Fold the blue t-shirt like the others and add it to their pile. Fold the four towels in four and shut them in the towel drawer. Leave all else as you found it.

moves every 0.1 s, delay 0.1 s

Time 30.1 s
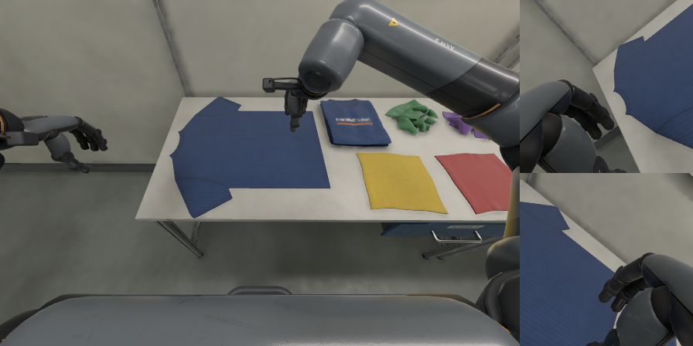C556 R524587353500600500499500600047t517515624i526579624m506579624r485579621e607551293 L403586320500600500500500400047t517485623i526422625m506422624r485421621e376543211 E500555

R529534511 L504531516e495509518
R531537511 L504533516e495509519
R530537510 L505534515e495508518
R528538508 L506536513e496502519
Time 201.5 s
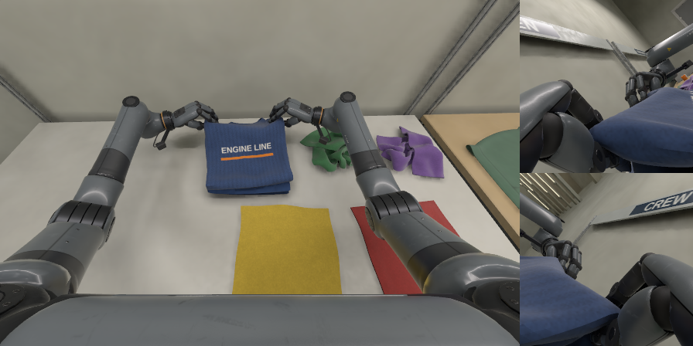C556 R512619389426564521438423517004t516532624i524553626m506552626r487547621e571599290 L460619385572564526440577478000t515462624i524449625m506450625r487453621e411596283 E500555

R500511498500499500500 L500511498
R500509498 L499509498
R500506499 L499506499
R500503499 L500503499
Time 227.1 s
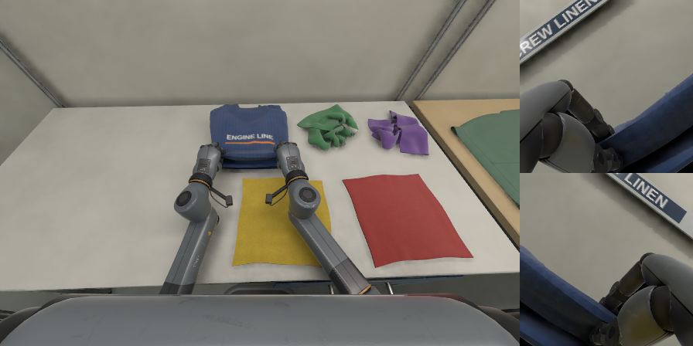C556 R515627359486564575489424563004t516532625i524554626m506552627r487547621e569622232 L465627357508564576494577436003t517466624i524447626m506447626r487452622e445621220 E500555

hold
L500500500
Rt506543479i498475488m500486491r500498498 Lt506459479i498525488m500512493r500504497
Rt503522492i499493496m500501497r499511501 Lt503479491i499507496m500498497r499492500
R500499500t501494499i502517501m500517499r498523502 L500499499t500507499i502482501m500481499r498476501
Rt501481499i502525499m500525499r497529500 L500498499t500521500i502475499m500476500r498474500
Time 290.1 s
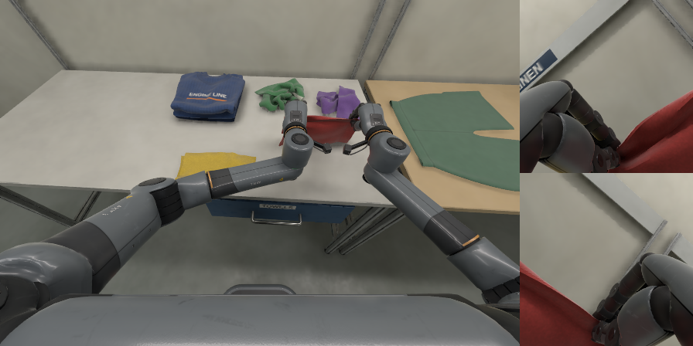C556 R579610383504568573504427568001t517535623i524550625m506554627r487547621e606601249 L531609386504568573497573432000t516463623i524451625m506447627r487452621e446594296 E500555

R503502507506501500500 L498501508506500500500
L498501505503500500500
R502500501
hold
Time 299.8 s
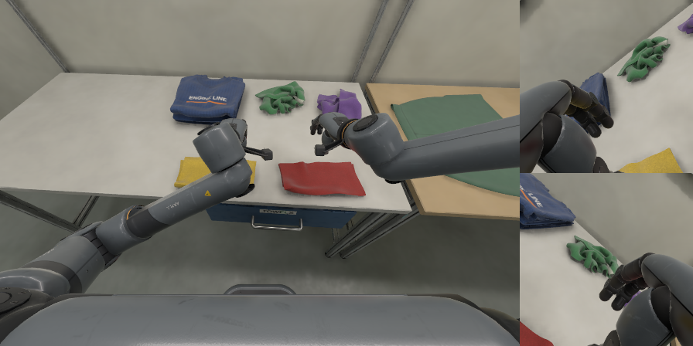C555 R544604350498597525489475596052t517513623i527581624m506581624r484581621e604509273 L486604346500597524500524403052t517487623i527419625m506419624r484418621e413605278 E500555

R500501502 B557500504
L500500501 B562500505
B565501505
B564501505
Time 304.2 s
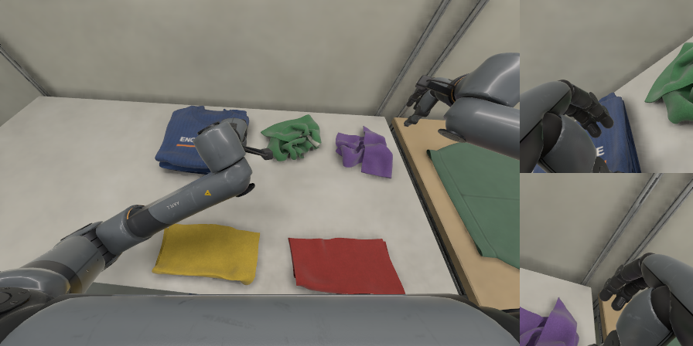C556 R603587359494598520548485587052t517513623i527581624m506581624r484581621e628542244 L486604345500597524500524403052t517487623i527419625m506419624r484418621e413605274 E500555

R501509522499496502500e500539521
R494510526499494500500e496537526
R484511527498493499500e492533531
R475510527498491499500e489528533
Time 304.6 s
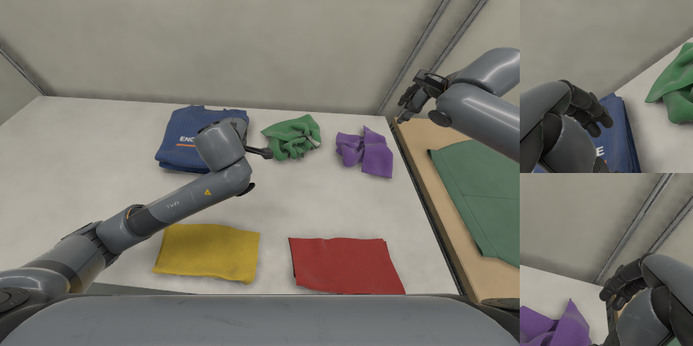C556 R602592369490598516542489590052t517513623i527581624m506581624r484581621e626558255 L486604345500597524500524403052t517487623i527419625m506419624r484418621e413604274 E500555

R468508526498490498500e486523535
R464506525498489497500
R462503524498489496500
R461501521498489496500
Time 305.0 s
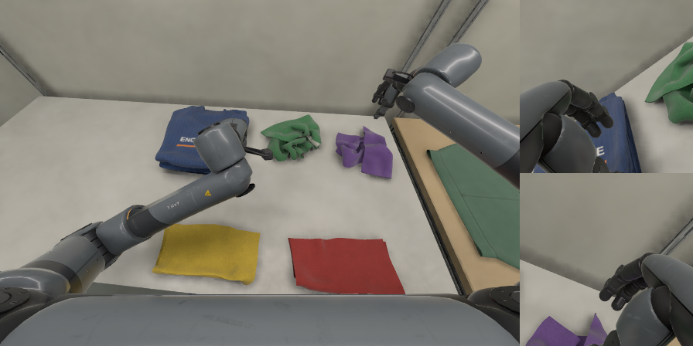C556 R588596380492599511527492596052t517513623i527581624m506581624r484581621e619566270 L486604345500597524500524403052t517487623i527419625m506419624r484418621e413605274 E500555

R462499518499490496500
R466498514500490496500
R470497511500491496500
R475497509500493496500
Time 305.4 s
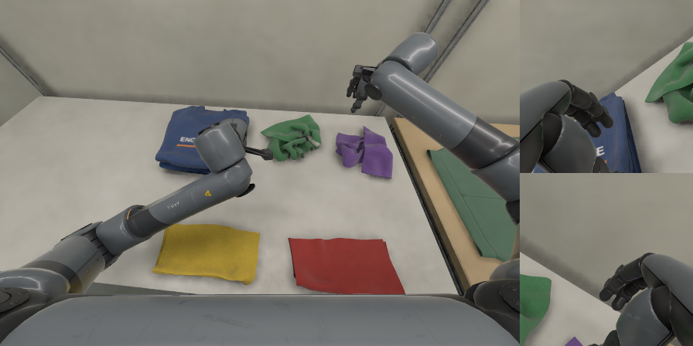C556 R572595387497600508511493599052t517513623i527581624m506581624r484581621e612568281 L486604345500597524500524403052t517487623i527419625m506419624r484418621e413605274 E500555

R481497507500495497500
R488498504500497498500
R494499501
hold
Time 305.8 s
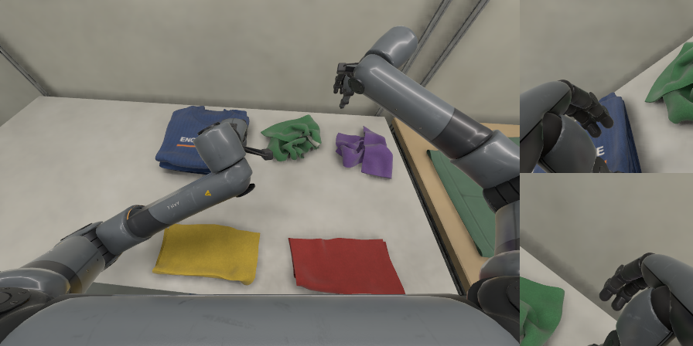C556 R565594390501600507504493600052t517513623i527581624m506581624r484581621e609568286 L486604345500597524500524403052t517487623i527419625m506419624r484418621e413605274 E500555

hold
hold
R499500502 L502499506499501500500
R497500504 L504498512498502500500
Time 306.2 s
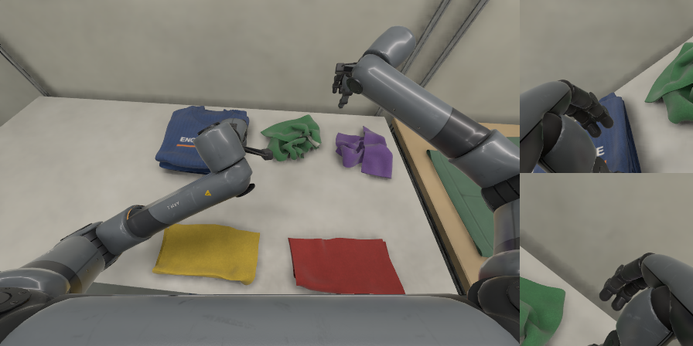C556 R565594390500600507504493600052t517513623i527581624m506581624r484581621e608569286 L486604346500597524500524403052t517487623i527419625m506419624r484418621e414604275 E500555

R495501508499500500500 L506496519498503500500
R494502510 L507496524497504500500
R493502512 L508497528497504500500
R492503513 L509497531497504500500
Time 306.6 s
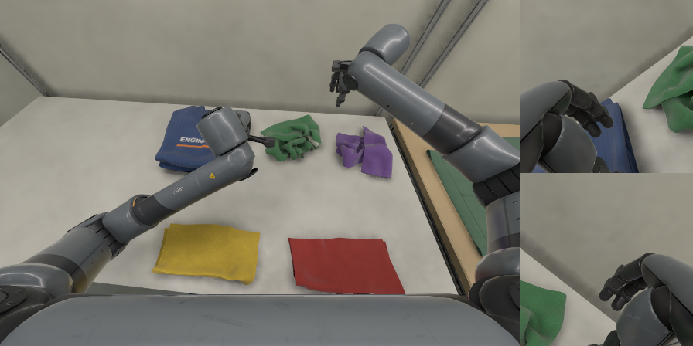C556 R562595394500600506504494600052t517513623i527581624m506581624r484581621e605569290 L489603354501598519495519402052t517487623i527419625m506419624r484418621e418602281 E500555

R492502515500499500500 L510496532496505500500
R492503516 L510497532496505500500
R492503516499500500500 L510498532497505500500
R492503516 L509499532497506500500e511484519
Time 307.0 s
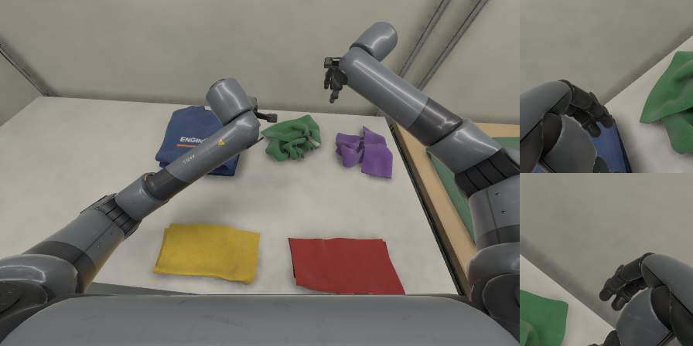C556 R559596400500600505503495600052t517513623i527581624m506581624r484581621e598569295 L493602368501599513487513402052t517487623i527419625m506419624r484418621e424596290 E500555

R493503517 L509499532497506500500e511482519
R493504518500500500500 L509500532497506500500
R493505520 L509501532497507501500
R493506520499500500500 L509502532497507501500
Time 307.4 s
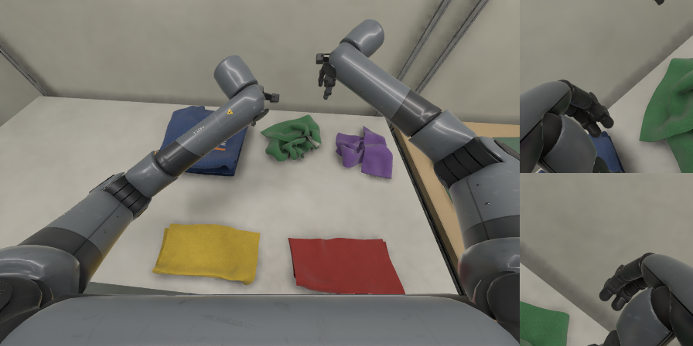C556 R556598408500600504503496600052t517513623i527581624m506581624r484581621e591567301 L498602382502600507478507403052t517487623i527419625m506419624r484418621e430588299 E500555

R493505520 L508503530497507500500
R494504518 L506504526498506500500
R495504514 L505503520499505501500
R497503510 L504502514499503501500
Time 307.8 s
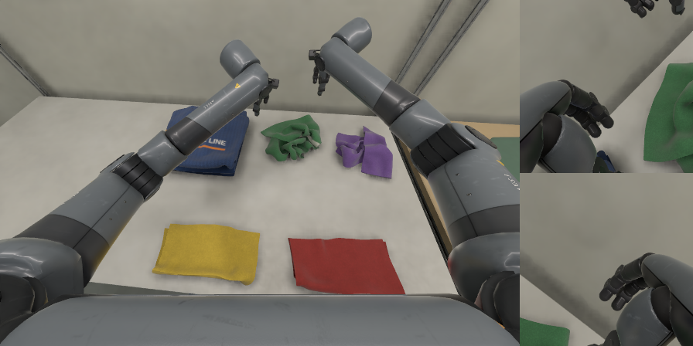C556 R553600416500600503503497600052t517513623i527581624m506581624r484581621e581565306 L501604394501600502468502405052t517487623i527419625m506419624r484418621e437581304 E500555

R499501505500500500500 L502500507500502500500
L501500502
hold
hold
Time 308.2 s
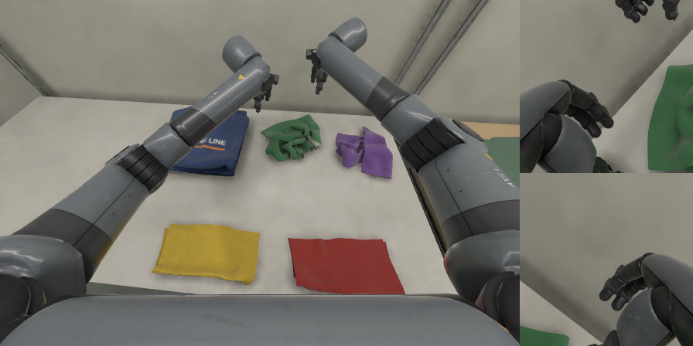C556 R553601419500600503503497600052t517513623i527581624m506581624r484581621e579565307 L502604397501600501465501406052t517487623i527419625m506419624r484418621e439580305 E500555

hold
R500504500e502503500 L500504500e499504500
R500512500e502510500 L500512500e499511500
R500520500e501518500 L500519500e499518500
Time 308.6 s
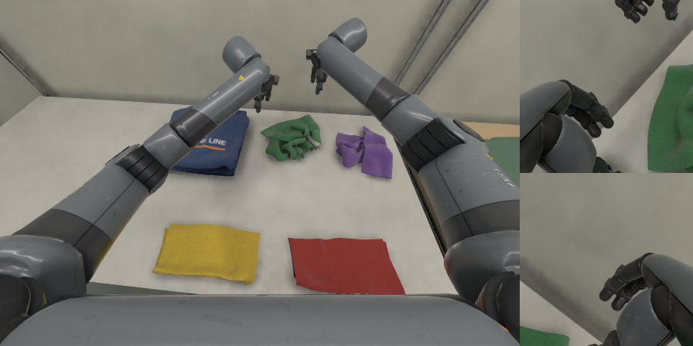C556 R553601419500600503503497600052t517513623i527581624m506581624r484581621e580565307 L502605397501600502465502406052t517487623i527419625m506419624r484418621e439581305 E500555

R500525500e500523499 L499525500e500523499
R500525500e500523499 L499525500e500523499
R500521500e500521500 L500521500e500520500
R500520499e500521500 L500520499e500520500
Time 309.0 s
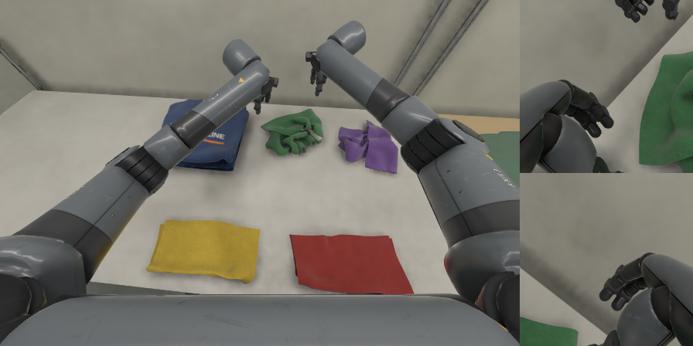C556 R553602419500600503503497600052t517513623i527581624m506581624r484581621e580566307 L502606397501600502465502406052t517487623i527419625m506419624r484418621e438581305 E500555

R500519499e501520500 L500519499e500520500
R499519500e501520500 L500519500e500520500
R500517500e500519501 L500517500e500519501
R500511500e501515501 L500511500e500514501
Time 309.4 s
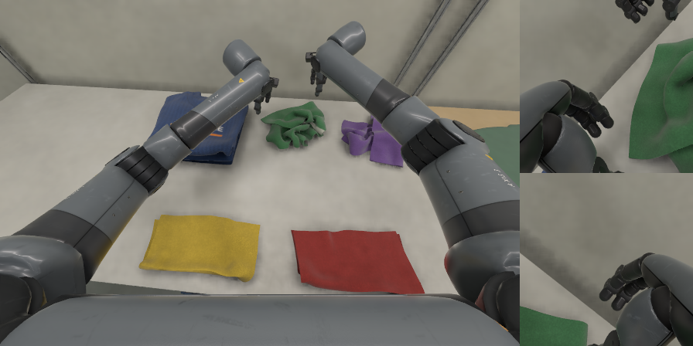C556 R553602419500600503503497600052t517513623i527581624m506581624r484581621e580566307 L502606397501600502465502406052t517487623i527419625m506419624r484418621e438581305 E500555

hold
hold
hold
hold
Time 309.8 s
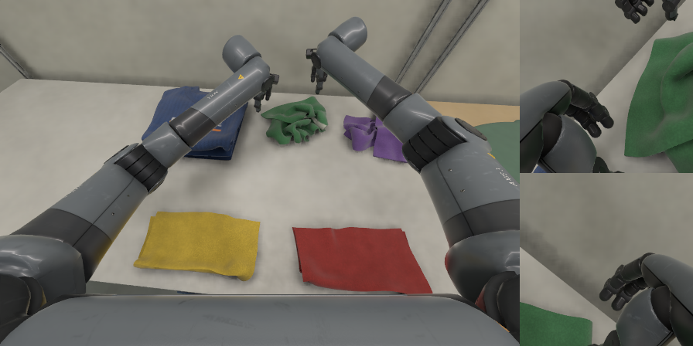C556 R553600419500600503503497600052t517513623i527581624m506581624r484581621e580564307 L502604397501600502465502406052t517487623i527419625m506419624r484418621e438579305 E500555

hold
L501501501500501500500
L502501501500503500500
L504502502500505500500
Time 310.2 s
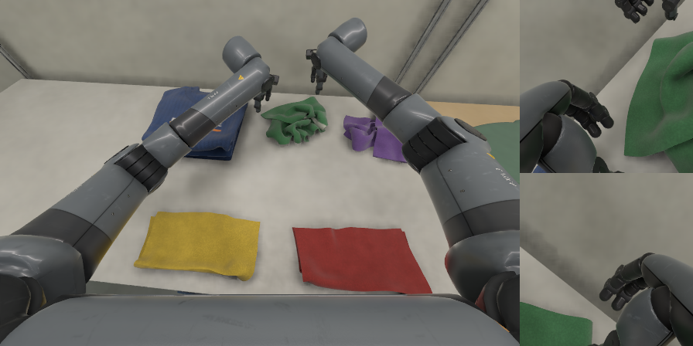C556 R553601419500600503503497600052t517513623i527581624m506581624r484581621e580564307 L502605397501600502464502407052t517487623i527419625m506419624r484418621e439579305 E500555

L505504503501506499500
L505506503501508499500
L505507502501509499500
L505507502501509500500
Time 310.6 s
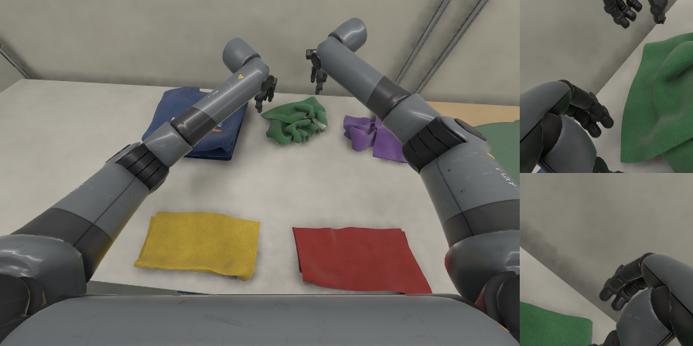C556 R553601419500600503503497600052t517513623i527581624m506581624r484581621e580564307 L504607398502600503454503411052t517487623i527419625m506419624r484418621e439579305 E500555

L504507502501508500500
L504508502501508499500
L503509502501508499500
L502510502500507500500
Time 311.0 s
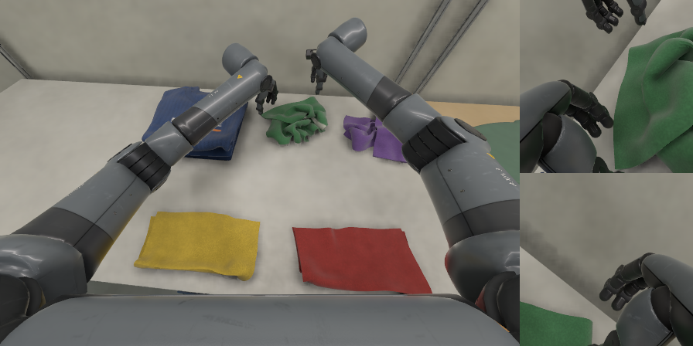C556 R553601419500600503503497600052t517513623i527581624m506581624r484581621e580564307 L507610399503600504443505418052t517487623i527419625m506419624r484418621e440579306 E500555

L502510502500506500500
L502510501500504500500
L501510501500502500500
L500509500500502500500
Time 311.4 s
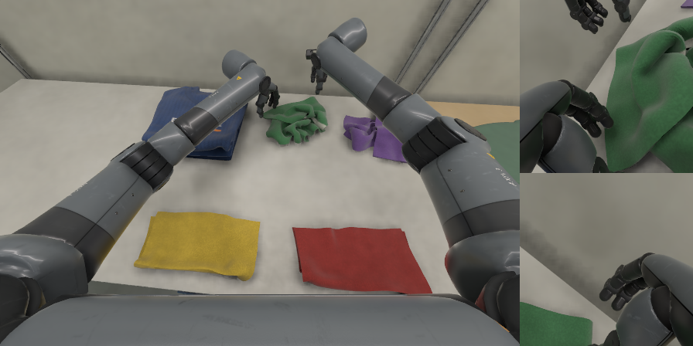C556 R553601419500600503503497600052t517513623i527581624m506581624r484581621e580564307 L507615400503600504437505423052t517487623i527419625m506419624r484418621e442579306 E500555

L500507500
hold
hold
hold
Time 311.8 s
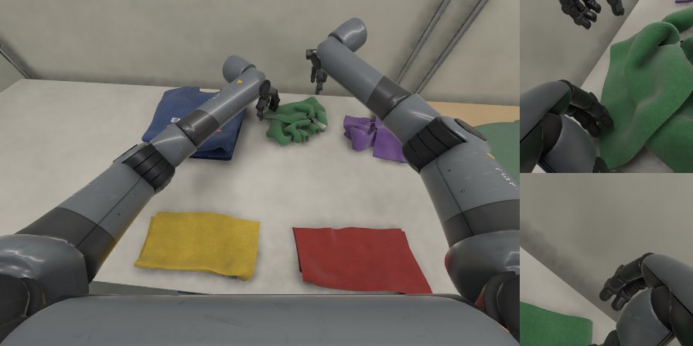C556 R553601419500600503503497600052t517513623i527581624m506581624r484581621e580564307 L508617400503600503436505423052t517487623i527419625m506419624r484418621e442579306 E500555

L500501500
L500502500
L500503500
L500503500
L500503500
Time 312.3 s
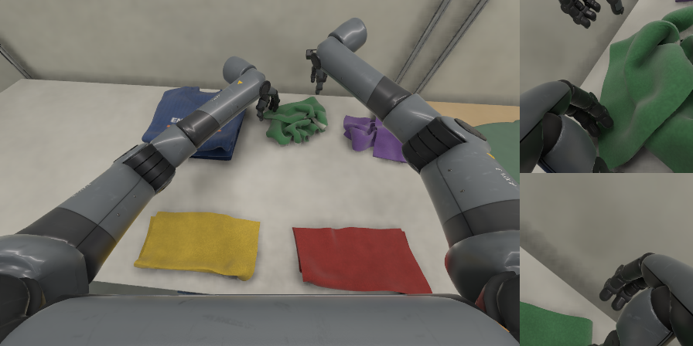C556 R553601419500600503503497600052t517513623i527581624m506581624r484581621e580564307 L508618400503600503436505423052t517487623i527419625m506419624r484418621e442579305 E500555

L500503500
L500503500
L500503500
L500504500
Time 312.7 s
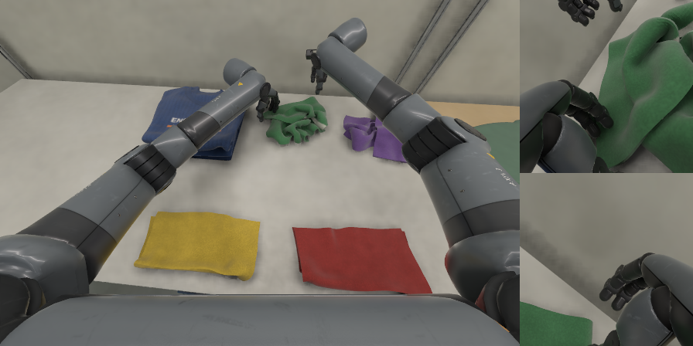C556 R553600419500600503503497600052t517513623i527581624m506581624r484581621e580564307 L508619400503600504436505423052t517487623i527419625m506419624r484418621e443580305 E500555

hold
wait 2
Lt500495500i500505500m500505500r500505500
hold
Li500505500m500505500r500505500
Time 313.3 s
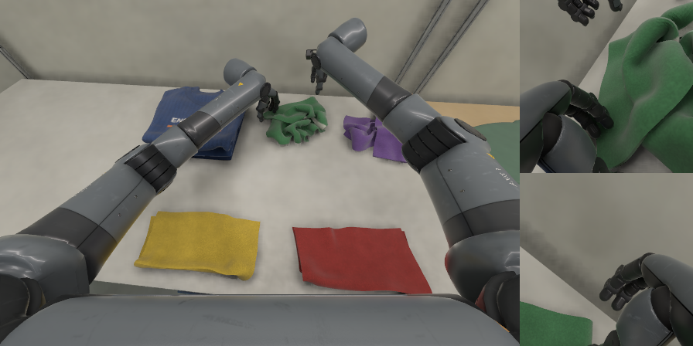C556 R553600419500600503503497600052t517513623i527581624m506581624r484581621e580564307 L508619401503600504436505423048t516486623i526422625m506422624r485422621e443580306 E500555

L499504500t500495500i500505500m500505500r500505500
Li500505500m500505500r500506500
Li500505500m500505500r501506500
Lt501495500i500505500m500505500r501506500
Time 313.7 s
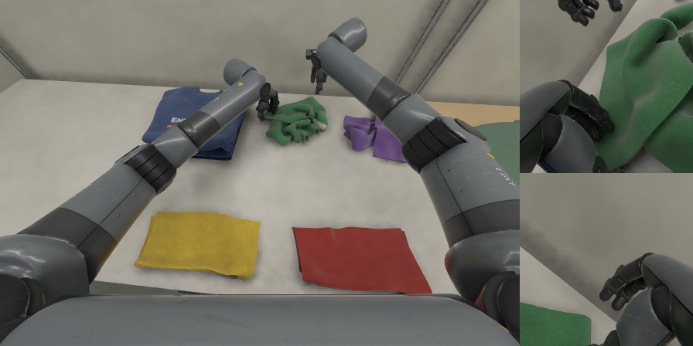C556 R553600419500600503503497600052t517513623i527581624m506581624r484581621e580564307 L508619401503600504436505423040t516483623i526427625m506428624r485428621e443580306 E500555

Li500505500m500504500r501506500
L499505500t500495500i500505500m500504500r501506500
Lt500495500i499505500m500504500r501506500
Lt500495500i499506500m500504500r501506500
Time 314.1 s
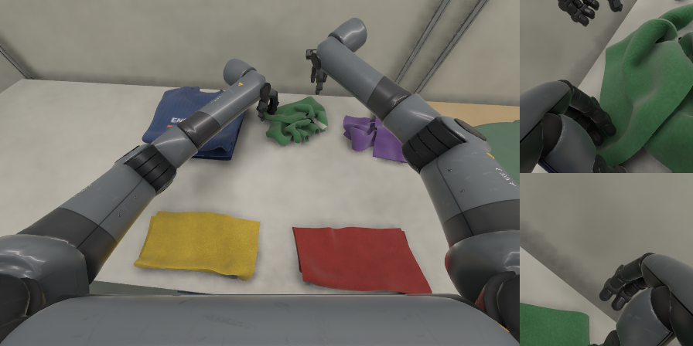C555 R553600419500600503503497600052t517513623i527581624m506581624r484581621e580564307 L508619401503600504436505423031t516480624i525432625m506433624r486436621e443580306 E500555

Lt500494500i499506500m500504500r501506500
L499504500t500494500i499506500m500504500r501506500
Lt500494500i499507500m500504501r501506499
L499505500t500494500i499507500m500504501r501506499
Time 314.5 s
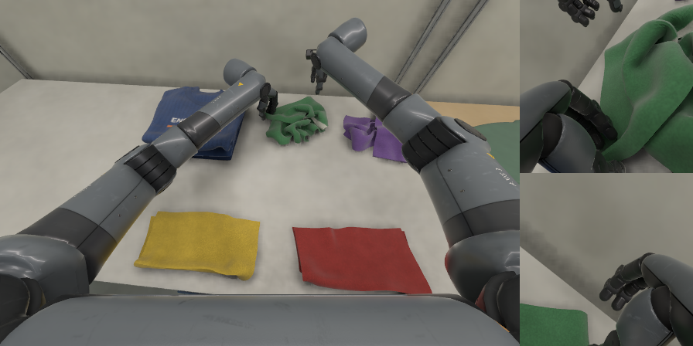C556 R553601419500600503503497600052t517513623i527581624m506581624r484581621e580564307 L508619401503600504436505423020t516474624i525438625m506437624r487443621e443580305 E500555

Lt500494500i499507499m500505500r501506500
Lt500494500i499508499m500506500
L498505499t500494500i499507499m500506500r500505500
Lt500494500i499506500m500505500
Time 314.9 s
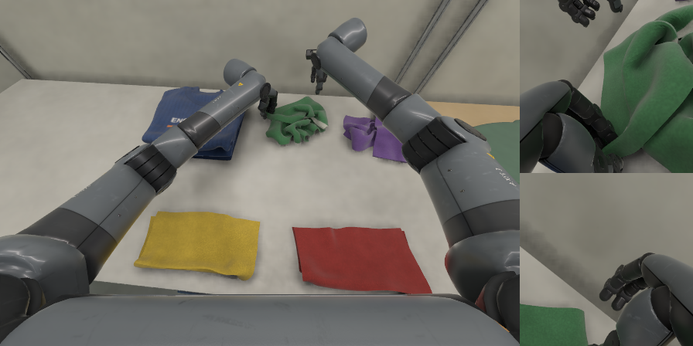C556 R553600419500600503503497600052t517513623i527581624m506581624r484581621e580564307 L508619401504600504436506424007t516468624i524445625m506444625r487450621e443580306 E500555

Lt500493500i499507499m500506500r500503500
Lt500492499i499507498m500506499
Lt500496499i500504499m500507499
Lt501486496i499509497m500504498
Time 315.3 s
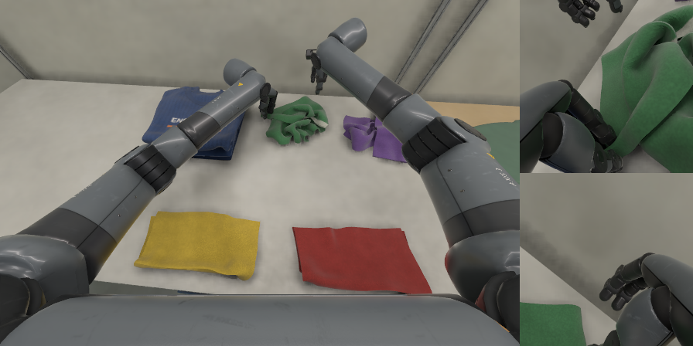C556 R553600419500600503503497600052t517513623i527581624m506581624r484581621e580564307 L508619401503600504436505424003t516467625i524447626m506448626r487452621e443580306 E500555

Lt503471489i499517493m500507496
Lt506457478i498525487m500511493
Lt507455475i498527486m500513493
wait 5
L499504500
hold
hold
L499505500
hold
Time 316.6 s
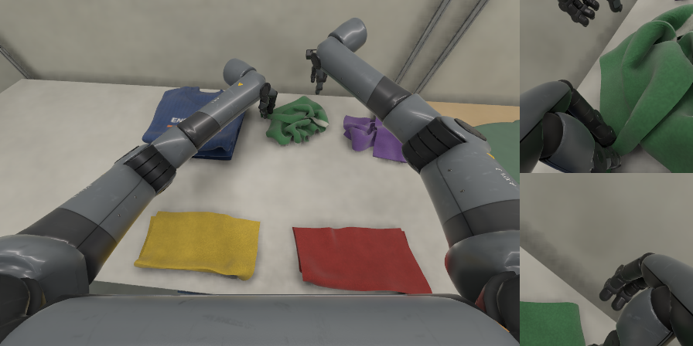C555 R553600419500600503503497600052t517513623i527581624m506581624r484581621e580564307 L508619401503600504436505423000t516464624i524448625m506448625r487452621e443580306 E500555

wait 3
Lm500513493
hold
hold
R503497499501499500500 L501499499500500499500
R505494497502498500500 L502493497501500499500
R509490493503496500500 L504485496502499498500
R511486490503495500500 L506478494503499497500
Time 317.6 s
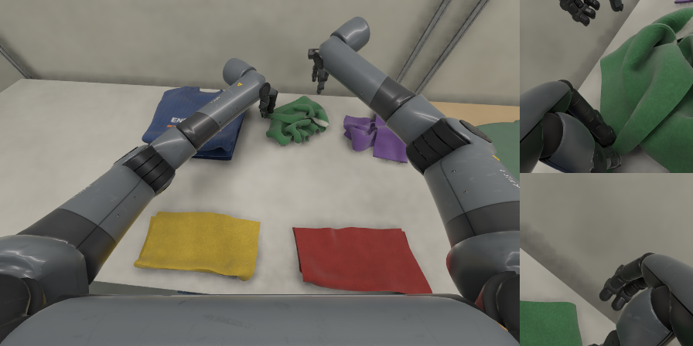C556 R554599417500600505501495600052t517513623i527581624m506581624r484581621e584565305 L508617399504600505436507423000t516464624i524448625m506448625r487452621e441581304 E500555

R512484488504494501500 L507472493504499497500
R512484488504493501500 L507470493504499497500
R513485488504493500500 L506470493503499497500
R512485487504494500500 L506471493503499497500t507457476
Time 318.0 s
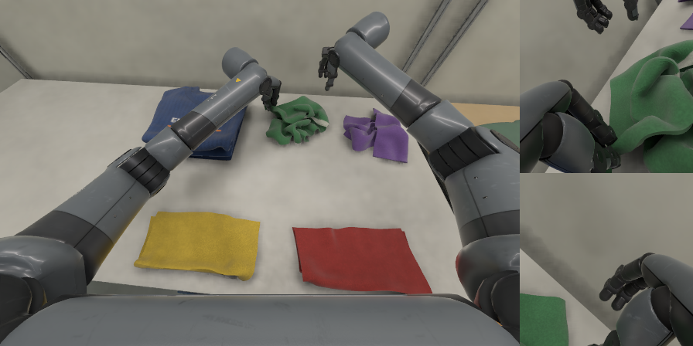C556 R559592413499599511491489599052t517513623i527581624m506581624r484581621e594565300 L511605397509599511438514423000t516463624i524448625m506448625r487452621e438581304 E500555

R512486486505494501500 L506470493504499497500
R512487486505493501500 L505469492504499497500
R511489485504493501500 L505469492504499496500
R510490485503493501500 L505470493505499496500
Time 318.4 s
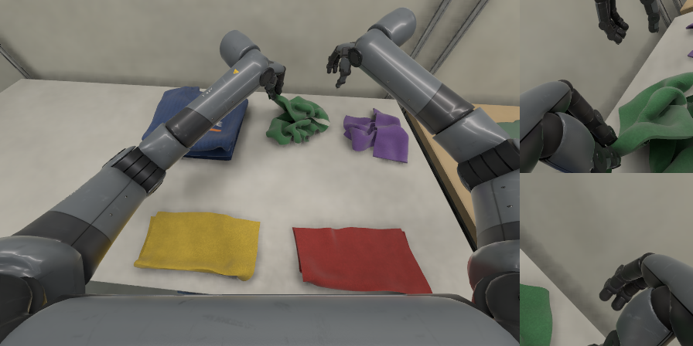C556 R564586407497598519482481596052t517513623i527581624m506581624r484581621e603565292 L514591394513598517440522423000t516463624i524448625m506448625r487452621e436580304 E500555

R510490485503493501500 L505470493505498497500
R511490484504493502500 L505469492505498497500
R511491483504493502500 L505469492505499496500
R510491483503493501500 L505470492505499496500
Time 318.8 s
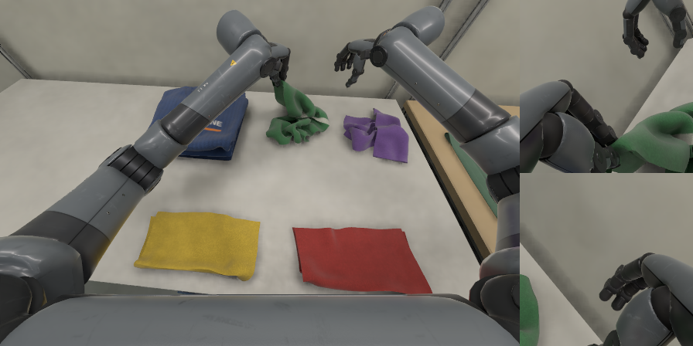C556 R569582400492597524472475593052t517513623i527581624m506581624r484581621e611565284 L516578391518595525444531423000t516463624i524448625m506448625r487452621e436580305 E500555

R509491483503493501500e515493482 L505470492505498496500
R508492483504494502500e515493480 L504469493505498496500
R508492483504494502500 L504468493505499496500
R508492482503493502500 L503469492505499497500
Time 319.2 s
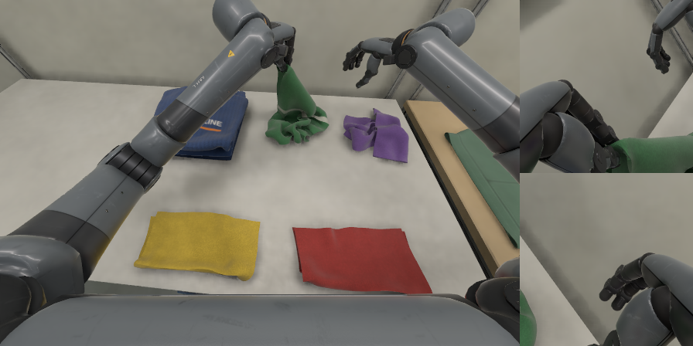C556 R572578393488595528464469588052t517513623i527581624m506581624r484581621e618562275 L518564389523592533448540425000t516463624i524448625m506448625r487452621e436578306 E500555

R508493482503493501500 L502470492505498497500
R507493482504493501500 L501469494505498496500
R505493482504493502500 L501469494505499496500
R505494483503493502500 L500469493505499497500e499490504
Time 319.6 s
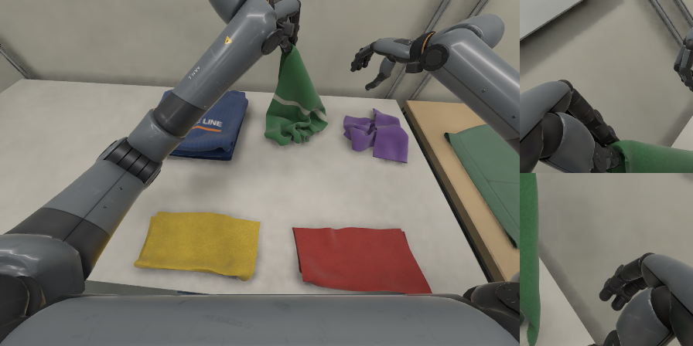C556 R575575385482593532455463581052t517513623i527581624m506581624r484581621e622560267 L519550386527588540452548427000t516463624i524448625m506448625r487452621e437575307 E500555

R505494483503494502500 L499469494505498497500e498490504
R505493482503494502500 L499469494505498497500
R504494482502494503500 L499469494505499497500
R504494482502494503500 L499468494505499496500
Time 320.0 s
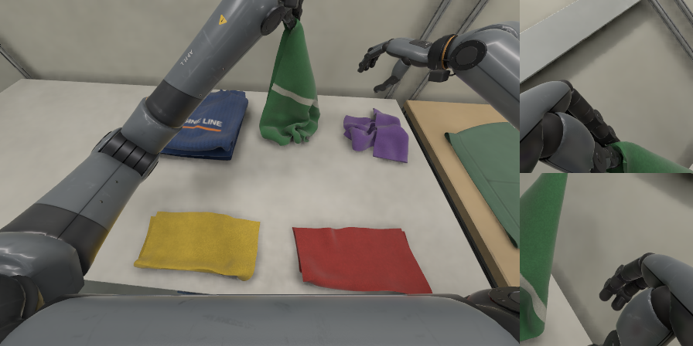C556 R577572378476591535449457575052t517513623i527581624m506581624r484581621e625559259 L519536383530583547456556430000t516463624i524448625m506448625r487452621e437570309 E500555

R504495482503494502500e504498485 L499470495505499497500
R504494482503494502500 L500469494505499497500
R503494482502494502500 L499469494505499497500
R503495481502494502500 L499469494506499497500
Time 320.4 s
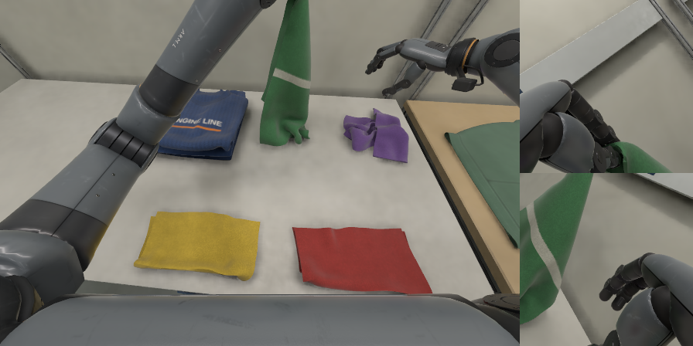C556 R578569370470588537444452568052t517513623i527581624m506581624r484581621e627559252 L518523381533578554460563433000t516463624i524448625m506447625r487452621e438566310 E500555

R502496483503495503500 L499471495505499497500
R501497485502495502500 L500474496504499497500
R501498488501496501500 L500480497503499498500
R501498492501497501500 L499486498503499498500
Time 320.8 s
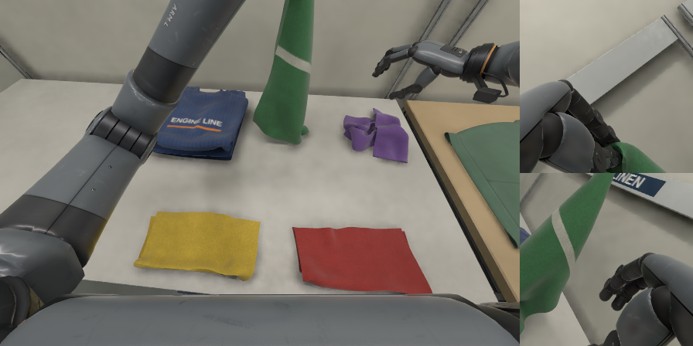C556 R579567363464585538441448561052t517513623i527581624m506581624r484581621e627564247 L518511380535572559464569437000t516463624i524448625m506447625r487452621e440561312 E500555

R500499496 L499493499
hold
hold
hold
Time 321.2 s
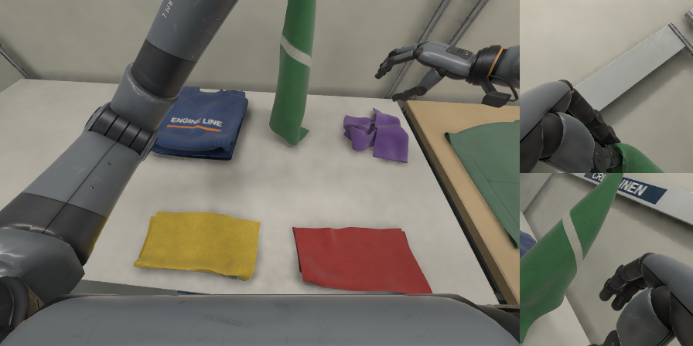C556 R579567361463585538440447560052t517513623i527581624m506581624r484581621e627565246 L518508379535571561465571439000t516463624i524448625m506447625r487452621e440561312 E500555

E500499
E496484
E489459
E483435
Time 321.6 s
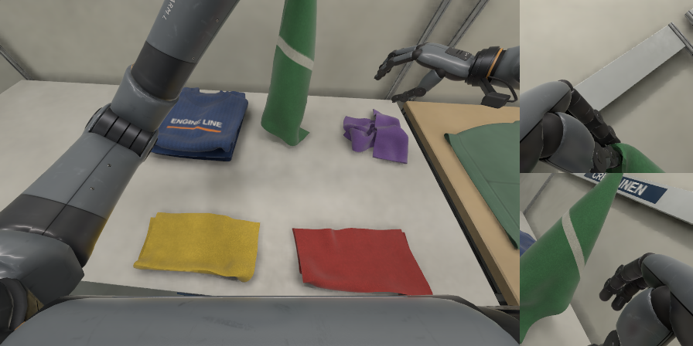C554 R578568361462585537439447559052t517513623i527581624m506581624r484581621e626565247 L517509379535571561465571438000t516463624i524448625m506447625r487452621e439561311 E499553

E481428
E486445
hold
hold
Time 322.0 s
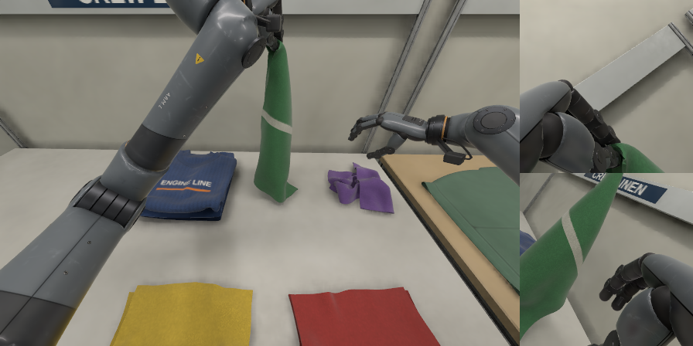C538 R568573363460585534435447555052t517513623i527581624m506581624r484581621e625571253 L506514377531571564470571436000t516463624i524448625m506447625r487452621e434567303 E495537

hold
hold
hold
hold
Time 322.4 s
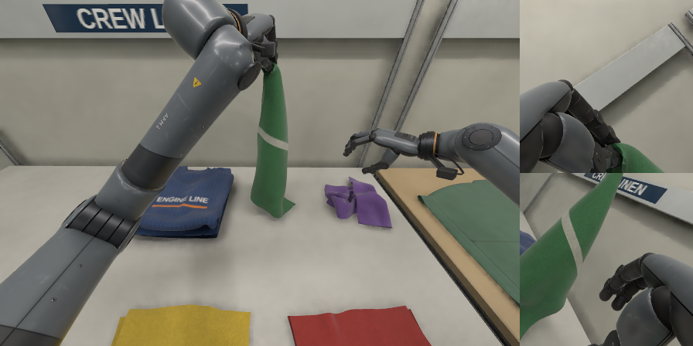C537 R568574364460585534435447555052t517513623i527581624m506581624r484581621e625572253 L505515376530571564470571436000t516463624i524448625m506447625r487452621e433568302 E495536

hold
hold
hold
hold
